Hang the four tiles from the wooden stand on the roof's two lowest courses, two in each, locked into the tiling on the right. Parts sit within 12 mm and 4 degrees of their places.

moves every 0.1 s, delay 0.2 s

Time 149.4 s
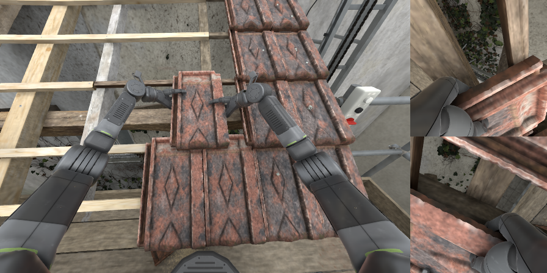C542 R507581398405510528522588543016t517542623i521574627m504573628r488573622l471575610e580585307 L474575413594489532505412454016t517461623i523429629m504431628r488432622l470431609e417579308 E500540

Rt501499500i500501500m500501500r500501500l500501500
Rt501499500i500501500m500502500r500502500l501501500
R501499498498500499500t501498500i500502500m500502500r500502500l501502500
R509497500496498493500t500486500i500503498m501505498r501506499l502507500
R517495501494496486500t499478501i500506497m501509497r501511499l501512498
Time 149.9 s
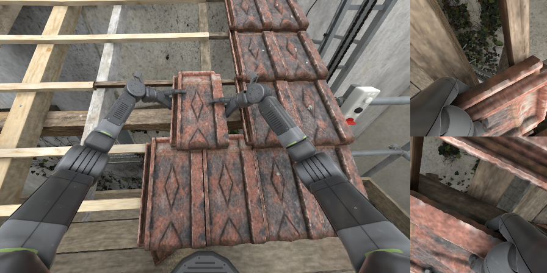C542 R507580398404508528520588543024t516539623i521578628m504577628r488576623l470580610e580586307 L474575413594489532505412454016t517461623i523429629m504431628r488432622l470431609e417579309 E500540

R523494500494497481500t499480501i500504498m500507498r500507499l502510498
R524494498494499480500i500501499m500503499r499506499l502505499 L501495499498500499500
R524490497496503480500i500498500m500498500r499501500l502499500
R521486495497506482500t500498500i500496500m500496500r500498500l500497501 L502495499
R518479489498507486500m500495500r500496500 L512496499
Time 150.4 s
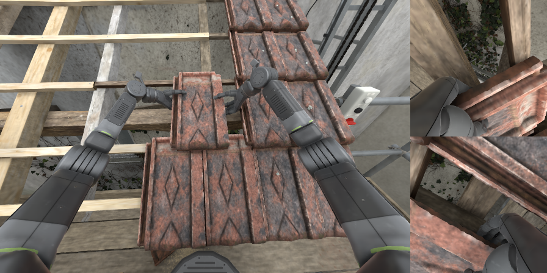C542 R517578399409535523541583537053t515516624i521583625m504585626r488587621l472592608e580574311 L474575413594489532505411454016t516461623i523430629m504431628r488432622l470431609e417579309 E500540

R515471482499505490500r500495500l499499500e510478500 L524496499499500499500e511495505
R516465475500503494500r500496500l500498500 L534497499r500504499
R519462470500501497500r500496500l500497499 L542498500499500499500r500506499
R524461466r500498500l499499499 L549498500r500508499
R524464465500499500500 L554499500r500509499
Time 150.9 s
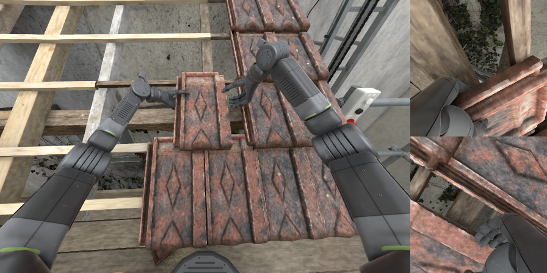C542 R526566392420552531560574531050t515515624i521580625m504580626r488581622l473583611e586563312 L480575413594489532505412453015t516460623i523430628m504431627r487432622l469431609e421578311 E500540

R514480473503495496500l499500499 L554498500r501510498
R501496482505490491500l500499499 L553499500r501511497
R494506488507487488500 L546499500
R493506488507487488500 L539499499
R493506488507487488500 L534499499
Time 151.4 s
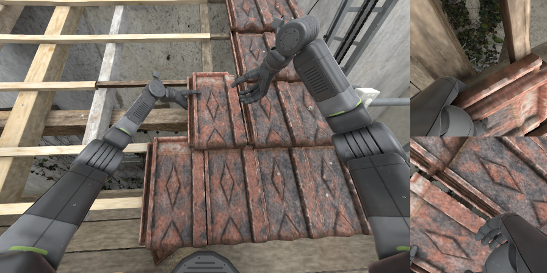C542 R531555379423558527564566539050t515515624i521580625m504580626r488580622l472582609e594559309 L495576414594490531506412453014t517460623i524430628m504432628r487433623l469431609e429577313 E500540

R493505488507488488500 L532499499
R497503492505492492500
L524499498
hold
R502499499
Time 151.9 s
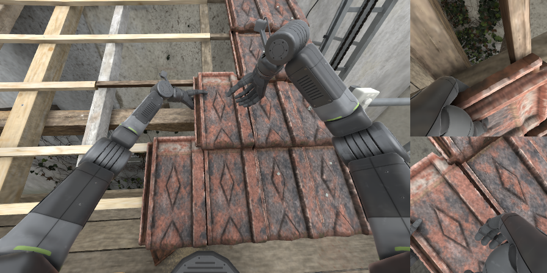C542 R527559374431569520566549558050t515515624i521579625m504580626r488580622l472582609e595559309 L501576414594490531506412453014t517460623i524430628m504432628r487433623l469431609e434577314 E500540

hold
hold
hold
R502497497
hold
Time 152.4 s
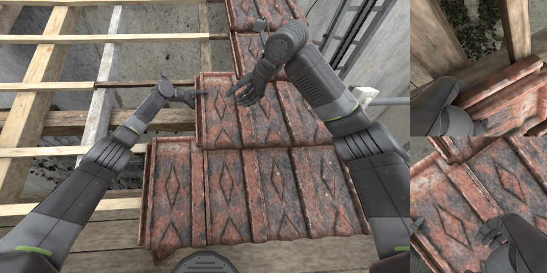C542 R527559374431569520565549557050t515515624i521579625m504580626r488580622l472582609e594559308 L502576414595490531506412453014t517460623i524430628m504432628r487433623l469431609e433577314 E500540

hold
hold
R498502494503495495500 L508500497499499498500t502484494i499506499m500506498r500501499l501500500
R494504489506490490500 L504499497500499499500t500495499i500502500m500502500r500501500
R492505487508488488500 L500499497500500500500t500501500i500499500m500499500r500501500l500499500
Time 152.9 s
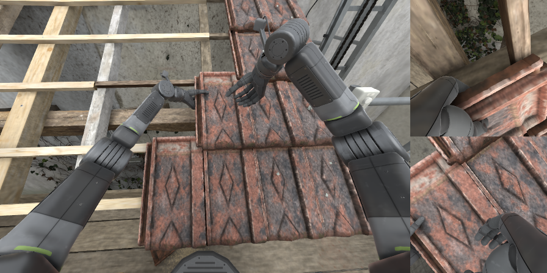C542 R526558373431570520565549558050t515515624i521579625m504580626r488580622l472582609e594559308 L502576414595490531506412453014t517460623i524430628m504432628r487433623l469431609e433577314 E500540

R491505486508488488500 L497498497500500501500t500501500r500499500l500498500
R490506486507487488500e502496499 L497498498t500502499i500499499m500499499l500498500
R490505486507487487500 L495499497t500502499i500499499m500498499r500498500l500497500
R489505486508487487500 L482498496t500507500i499496498m500496499r500496499l501495500
R488506486508488487500 L467497495t499514501i499492497m500492498r501495499l503490500
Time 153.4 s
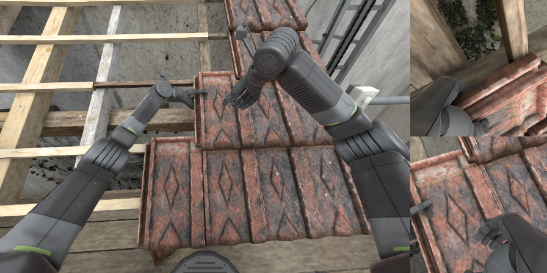C542 R521563367443581515559526577050t515515624i521579625m504580626r488580622l472582609e593558308 L500575413595490530507413451019t517463623i524427628m504429628r487430623l468429609e431577313 E500540

R488506486507488488500 L458496494t499521502i498490497m501490498r501488498l502484499e474499494
R488506486507487487500 L458495490t499523501i497488497m501486498r501481498l503487500e471500492
R489506487507487487500 L464487480t499519500i498491499m500488499r501484499l502490499
R490506487508488488500 L471479469t499510500i500496501m500495500r500493500l502497500
R490506486508488488500 L476474461500499500500r500501501l501499500
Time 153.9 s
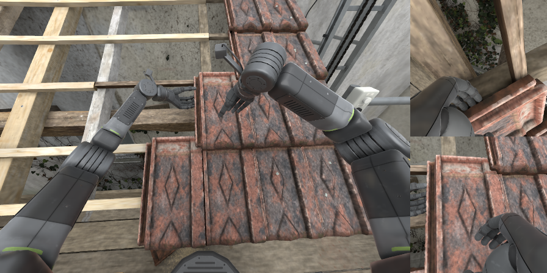C542 R517567361460590516543503590050t515515624i521579625m504580626r488580622l472582609e593557308 L484573411595491530507413452059t516487625i521413624m504413625r488412621l471410609e421578311 E500540

R490506486508487487500 L476474458500498498500t500501500m500502500r500503501l500501500
R490506486507487487500 L468482462499495495500i500501500
R491506487507489489500 L459491469499492492500
R494504492504493493500 L453498474499491490500e461512463
L454500477499491490500
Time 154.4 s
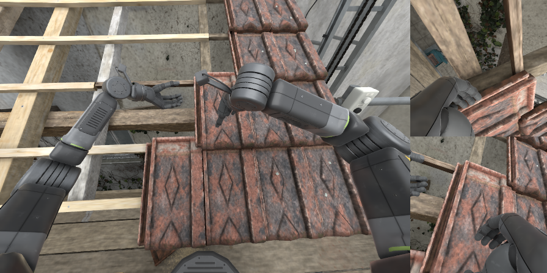C542 R512571355477595521520483596050t515515624i521579625m504580626r488580622l472582609e592556309 L468562393592487536506412453067t515494624i521412625m504412625r488411622l473413610e400581301 E500540

R501499499 L471499485499494493500
hold
L501499499
hold
L501499499
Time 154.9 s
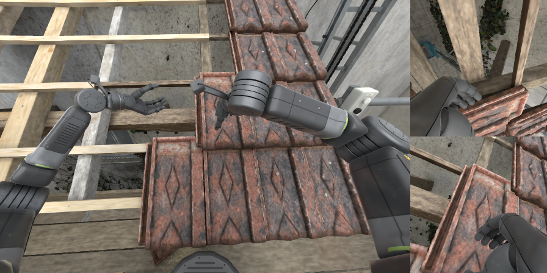C542 R511571354480595523516480597050t515515624i521579625m504580626r488580622l472582609e592556309 L453562386586477546500411455067t515494624i521412625m504412625r488411622l473413610e387585287 E500540

hold
E498501
E485505
E460512
E427522
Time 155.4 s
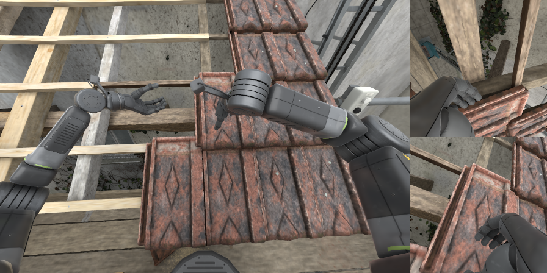C542 R511571354480595523515480597050t515515624i521579625m504580626r488580622l472582609e592556310 L453562386586477546501411455067t515494624i521412625m504412625r488411622l473413610e387585286 E500540

E395532
E369541
E352546
E345548
E349546
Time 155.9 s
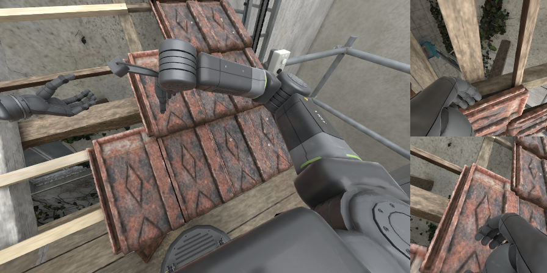C550 R456569347472595511470480593050t515515624i521579625m504580626r488580622l472582609e548554344 L389560350556477580521411460067t515494624i521412625m504412625r488411622l473413610e375583232 E473548

E365541
E390534
E422524
hold
hold
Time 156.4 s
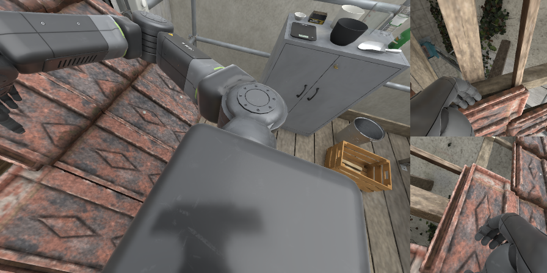C562 R392566292472595490416480550050t515515624i521579625m504580626r488580622l472582609e462551351 L340557250489477597542411484067t515494624i521412625m504412625r488411622l473413610e409580152 E432561

hold
hold
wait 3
E504500
E521500
E550500
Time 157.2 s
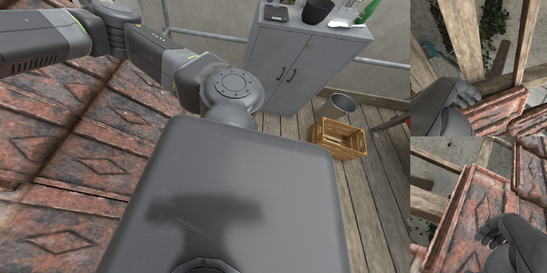C563 R386566281473595487411480541050t515515624i521579625m504580626r488580622l472582609e450551347 L340556233478477595544411489067t515494624i521412625m504412625r488411622l473413610e418580143 E425563

E583500
E613500
E637500
E651500
E655500
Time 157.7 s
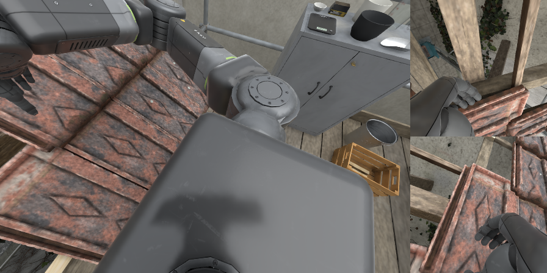C564 R403566311470595495426480564050t515515624i521579625m504580626r488580622l472582609e483551357 L345556279506477597539411477067t515494624i521412625m504412625r488411622l473413610e395580170 E442563

E647500
E629500
R501499499 E601500
E567500
hold
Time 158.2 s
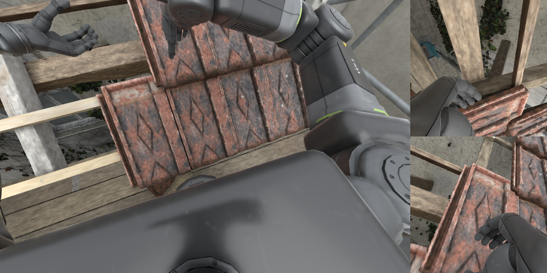C565 R483566358475595517492480598050t515515624i521579625m504580626r488580622l472582609e571550334 L418556375573477565511411456067t515494624i521412625m504412625r488411622l473413610e377580263 E487563

hold
hold
hold
hold
hold
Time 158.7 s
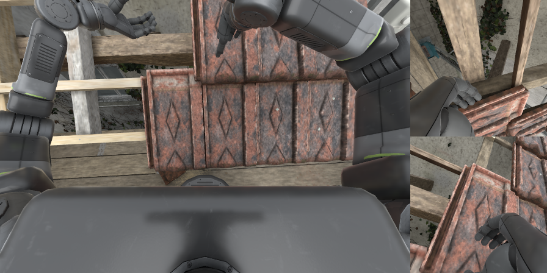C565 R511566358480595523515480597050t515515624i521579625m504580626r488580622l472582609e592550315 L452556391586477546501411455067t515494624i521412625m504412625r488411622l473413610e387580291 E500563

hold
E500490
E500466
E500437
E500418
E500420
E500444
hold
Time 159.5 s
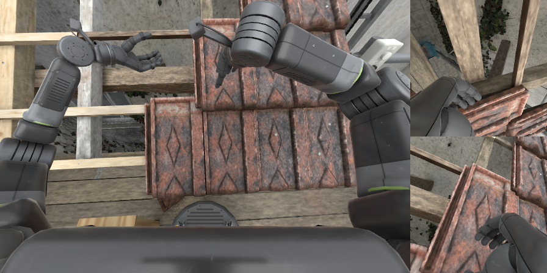C553 R511568356480595523515480597050t515515624i521579625m504580626r488580622l472582609e592553312 L453559388586477546501411455067t515494624i521412625m504412625r488411622l473413610e387582289 E500551

hold
hold
hold
hold
hold
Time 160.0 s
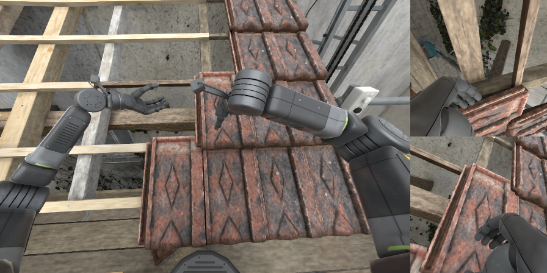C542 R511571354480595523516480597050t515515624i521579625m504580626r488580622l472582609e592556309 L453562386586477546500411455067t515494624i521412625m504412625r488411622l473413610e387585287 E500540

hold
B497500500
B490501501
B481502501
R501497495501500500500 B472502501
B465502502
B458503503
R501499499 B452504503
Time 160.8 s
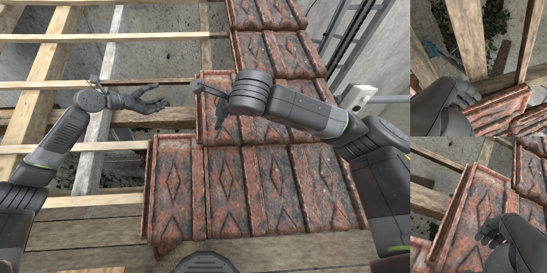C542 R511572353480595523516480597050t515515624i521579625m504580626r488580622l472582609e592556308 L453562385586477546500411455067t515494624i521412625m504412625r488411622l473413610e386585285 E500540

B446504503
B441504503
B436505504
B432505504
B430505504
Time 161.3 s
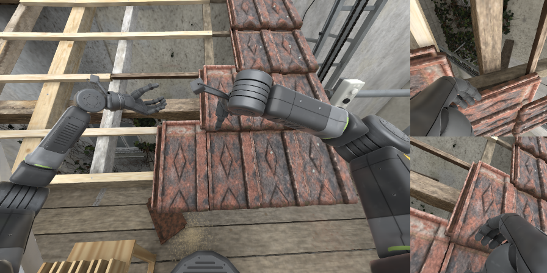C542 R511571353480595523516480597050t515515624i521579625m504580626r488580622l472582609e592556308 L453562386586477546500411455067t515494624i521412625m504412625r488411622l473413610e387585286 E500540

B428505504
B427506504
B427505505
B429505504
B432505504
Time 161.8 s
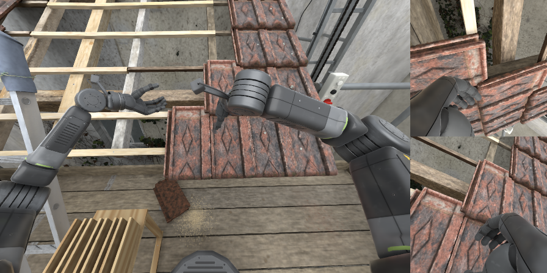C542 R511571354480595523516480597050t515515624i521579625m504579626r488580622l472582609e592556311 L453561386586477546500411454067t515494624i521412625m504412625r488411622l473413610e387586288 E500540

B434506504
B436505504
B441504503
B448504503
B454504503
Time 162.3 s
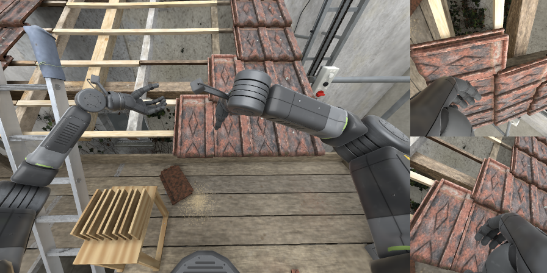C542 R511571354480595523516480597050t515515624i521579625m504580626r488580622l472582609e592556310 L453562386586477546500411455067t515494624i521412625m504412625r488411622l473413610e387585287 E500540

B461503503
B467502502
B475502501
B483501501
B492501501
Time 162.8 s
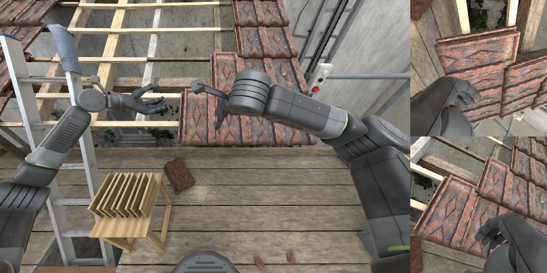C542 R511571354480595523516480597050t515515624i521579625m504580626r488580622l472582609e592556310 L453562386586477546500411455067t515494624i521412625m504412625r488411622l473413610e387585288 E500540

hold
hold
hold
hold
hold
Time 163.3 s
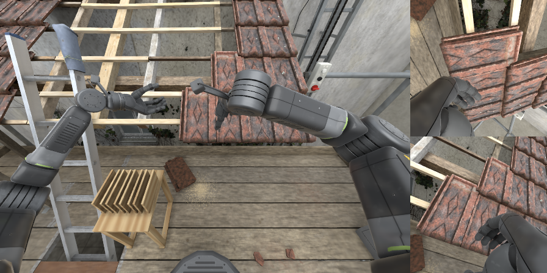C542 R511571354480595523516480597050t515515624i521579625m504580626r488580622l472582609e592556309 L453562386586477546500411455067t515494624i521412625m504412625r488411622l473413610e387585287 E500540

hold
hold
hold
hold
hold
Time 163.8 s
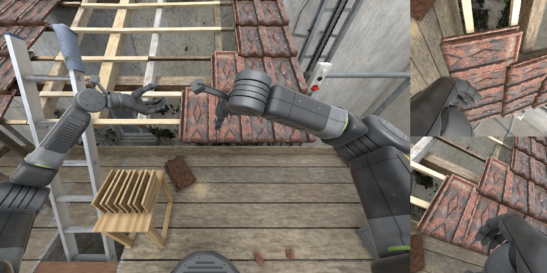C542 R511571354480595523516480597050t515515624i521579625m504580626r488580622l472582609e592556309 L453562386586477546500411455067t515494624i521412625m504412625r488411622l473413610e387585287 E500540

hold
hold
R500501500500499500500
R498503501500497499500e498509501
R497505502499495498500e495516502
R497507503499494498500e494521502
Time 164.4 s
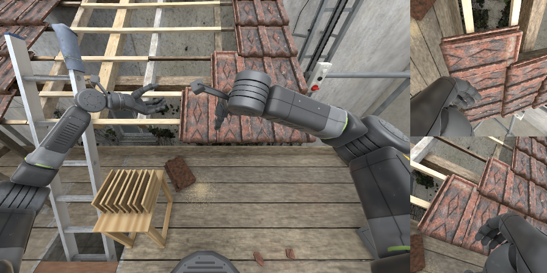C542 R511572354480595523515480597050t515515624i521579625m504580626r488580622l472582609e592556309 L453562386586477546500411455067t515494624i521412625m504412625r488411622l473413610e387585287 E500540

R497509504499493498500e494524501
R497512505499492498500e493529500
R498514507499492498500e492533498
R499519507498492497500e489537497
R502522508498491497500e489540494
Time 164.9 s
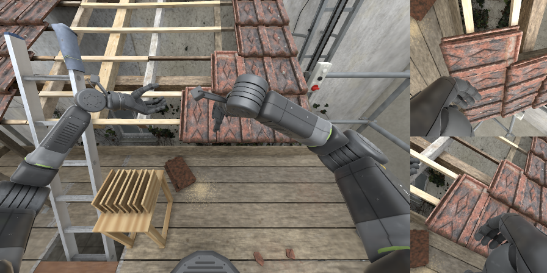C542 R509577356482597518502482598050t515515624i521579625m504580626r488580622l472582609e589567310 L453562386586477546500411455067t515494624i521412625m504412625r488411622l473413610e387585287 E500540

R505527510498491497500e489544490
R509531511498491496500e489546486
R513537510497492496500e487547483
R517544508496492495500e487549478
R522552506495493494500e486550473
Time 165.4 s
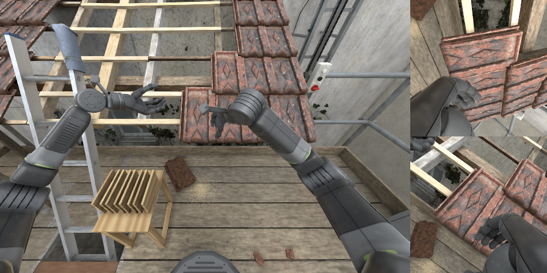C542 R511591361485598511485487598050t515515624i521579625m504580626r488580622l472582609e583588306 L453562386586477546500411455067t515494624i521412625m504412625r488411622l473413610e387585287 E500540

R528558503495494493500e486548468
R534566499493495492500e486547463
R542574495492496491500e487544458
R551580488490497490500e489540455
R560587478488498488500e491536452
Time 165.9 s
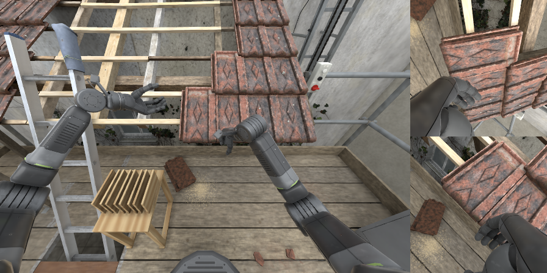C542 R525621363496600499474500596050t515515624i521579625m504580626r488580622l472582609e576613291 L453562386586477546500411455067t515494624i521412625m504412625r488411622l473413610e387585287 E500540

R566590466486498486500e492531450
R569591453483497485500e492527448
R567587441482496486500e493522448
R564582429480495487500e493517448
R561574420479494487500e494513449
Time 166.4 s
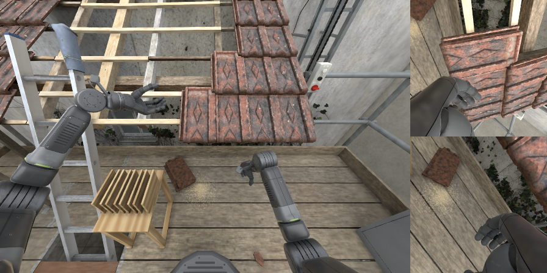C542 R558666346518595474473531591050t515515624i521579625m504580626r488580622l472582609e572631266 L453562386586477546500411455067t515494624i521412625m504412625r488411622l473413610e387585287 E500540

R555565415479493489500e494509452
R550556412479493491500e494506454
R544545414480493493500e495503459
R539536417481494494500e495501462
R532526425483494496500e496499468
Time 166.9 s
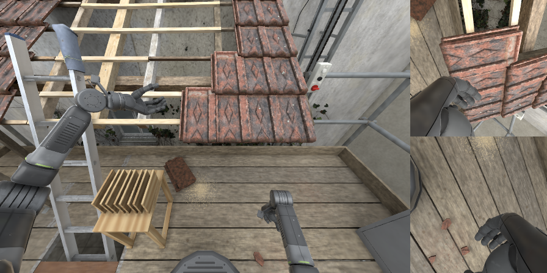C542 R587700303538574445473566570050t515515624i521579625m504579626r488580622l472582609e568637241 L453562386586477546500411455067t515494624i521412625m504412625r488411622l473413610e387585287 E500540

R526519432484495497500e497498472
R521513443487495498500e497498477
R516509455489496499500e498498483
R510505470493498499500e498498489
R506502483496499499500e499499494
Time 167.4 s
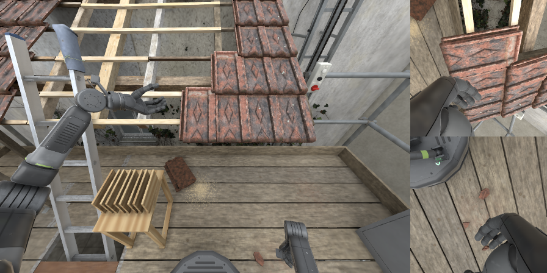C542 R602711267548554431471584546050t515515624i521579625m504579626r488580622l472582609e566636224 L453562386586477546500411455067t515494624i521412625m504412625r488411622l473413610e387585288 E500540

hold
hold
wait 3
R500500501
R500501502
hold
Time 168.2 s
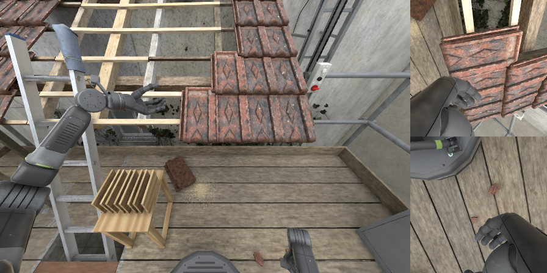C542 R604712261550550429472587541050t515515624i521579625m504579626r488580622l472582609e566636221 L453562386586477546500411455067t515494624i521412625m504412625r488411622l473413610e387585288 E500540

hold
hold
R501500500 L500500500
R501503500e503503500 L500504500e501506501
R500508500e505508499 L501509501e502513502
R500513499e505513498 L502514501e503519503
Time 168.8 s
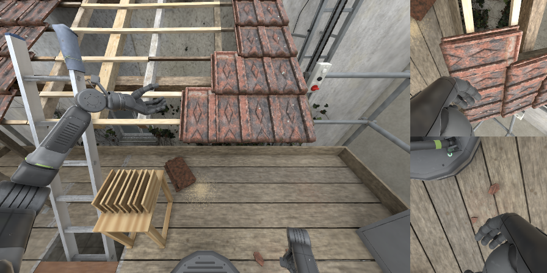C542 R604713261550550429472587541050t515515624i521579625m504579626r488580622l472582609e566636222 L453562386586477546500411455067t515494624i521412625m504412625r488411622l473413610e387585288 E500540

R500516499e505516498 L501516501e502523503
R500520499499500500500e505519499 L500520500e501526503
R500524499e505521501 L501526500499500500500e501530503
R500527500e504522501 L501528501e501531502
R500526500e504521501 L501526501e500529503
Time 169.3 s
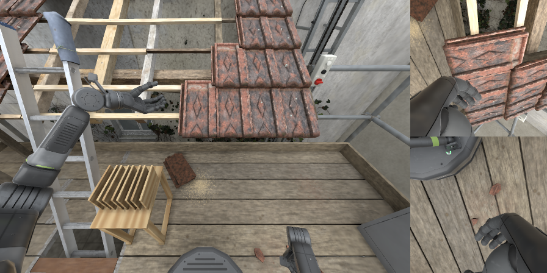C543 R604712258550549429472587540050t515515624i521579625m504580626r488580622l472582609e568634218 L453562383586477546501411455067t515494624i521412625m504412625r488411622l473413610e388586285 E500540

R500522500e503521500 L500522501e499527503
R500520500e503521499 L500521500e499526503
R500521499e503521499 L500522500e499527504
R501522499e503521499 L500522501e499527504
R501522499e503521500 L500523501e498527504
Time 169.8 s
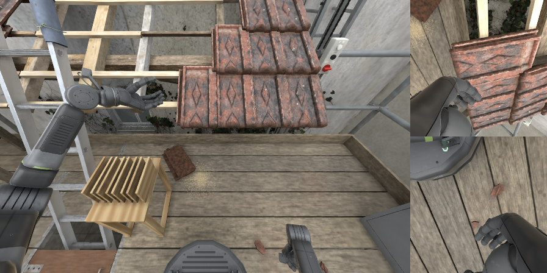C546 R604712251550549428472587540050t515515624i521579625m504580626r488580622l472582609e570632212 L453563377586478546501410456067t515494624i521412625m504412625r488411622l473413610e388588280 E500540

R500521500e503521500 L501522500e498526504
R500520500e503521500 L501520500e498525505
R500521499e503521500 L500521500e498526505
R500521499499500500500e503521500 L500521500e498527505
R500522499e503521501 L500522500499500500500e498527505
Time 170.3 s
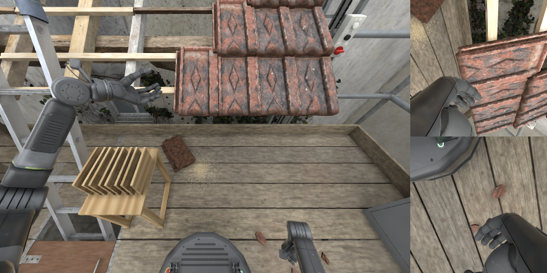C550 R604710244550549429471587540050t515515624i521579625m504580626r488580622l472582609e572629204 L453561370586478546501410456067t515494624i521412625m504412625r488411622l473413610e387589275 E500540

R501521500e503520500 L500520500e498526506
R501521500e503520499 L501521500e497526506
R500521500e503521499 L501521500e497527506
R500520500e502521499 L500520500e497527506
R500521499e503521499 L500520500e497528506
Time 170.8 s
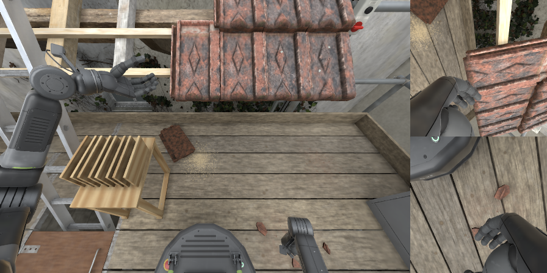C554 R604707234550548428471587539050t515515624i521579625m504580626r488580622l472582609e573625195 L453558361586478547501410457067t515494624i521412625m504412625r488411622l473413610e385588268 E500540

R500520500e503520499 L500520499e497528506
R500521499e504520499 L501521499e497528506
R500520500e504520499 L501519499e496527507
R500522500e504521500 L500520499e496528508
R501521501e504521500 L500519499e497529508
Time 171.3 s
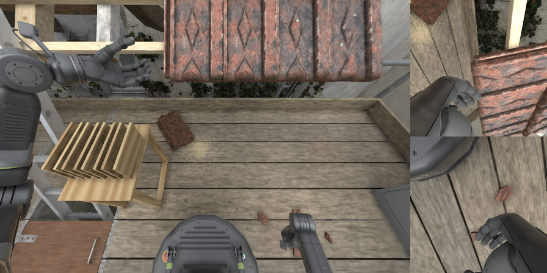C559 R604701224550549428471587539050t515515624i521579625m504580626r488580622l472582609e575620184 L453553351586478547501410457067t515494624i521412625m504412625r488411622l473413610e384586261 E500540

R501520501e505520499 L501518499e497528509
R500520501501500500500e506519499 L501517498501500500500e496528509
R499519500e507519498 L500517497e496528509
R500515501e507518498 L500512498501500500500e496525512
R501511502501500500500e507514499 L501507498e497520512
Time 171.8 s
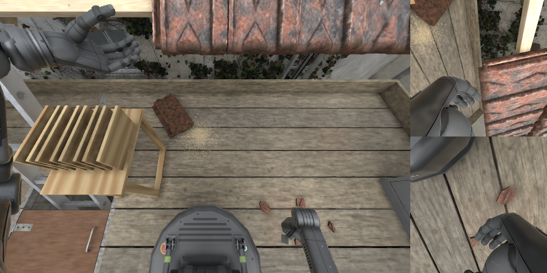C565 R604694213550549429471587540050t515515624i521579625m504580626r488580622l472582609e578612173 L453545339586478547501410456067t515494624i521412625m504412625r488411622l473413610e382581253 E500540

R501507502e507508499 L501502497e499512507
Re506501500 L500497497502501500500e499505502
R500500500
L500501499500500500500
hold
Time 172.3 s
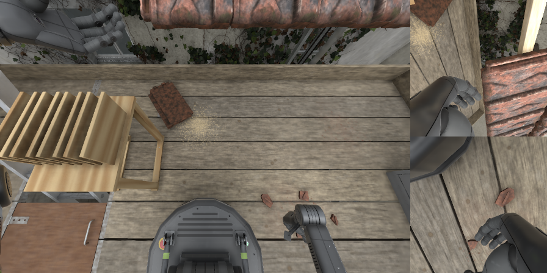C569 R604687207550550429471587541050t515515624i521579625m504580626r488580622l472582609e581606165 L453535331586477546501411454067t515494624i521412625m504412625r488411622l473413610e380578251 E500540

hold
hold
R498513493502493502500
R496525487503485505500
R495531482502481506500
R496530483503481506500
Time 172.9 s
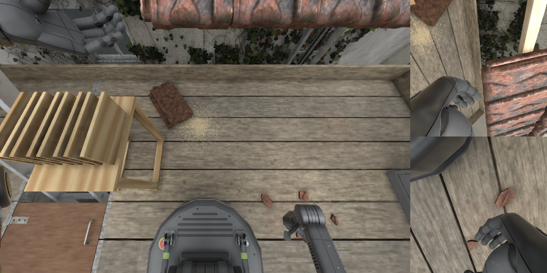C569 R604689207552551431469586540050t515515624i521579625m504579626r488580622l472582609e582606165 L453536331586477546501411455067t515494624i521412625m504412625r488411622l473413610e380578251 E500540

R496530483503481506500
R497530484503481506500
R496530484503481506500
R496530483503481506500
R497530483503482506500
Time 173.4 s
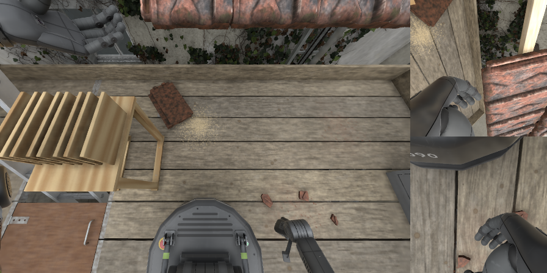C569 R602705199566559454448580530050t515515624i521579625m504579626r488580622l472582609e584602162 L453536331586477546501411455067t515494624i521412625m504412625r488411622l473413610e380578251 E500540

R497530483503482506500
R497530484503481506500
R497530484503481506500
R497531484503481507500
R497531483503481507500
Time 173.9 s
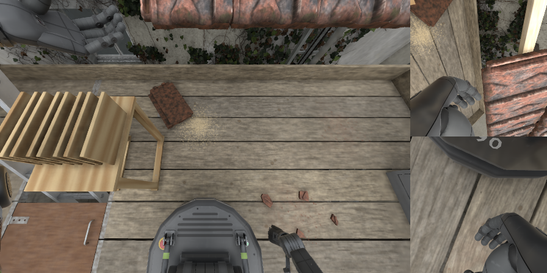C569 R601721192571568480433573513050t515515624i521579625m504579626r488580622l472582609e587603164 L453536331586477546501411455067t515494624i521412625m504412625r488411622l473413610e380578251 E500540

R497530484503481506500
R497527485502483506500
R499517491501489504500
hold
hold
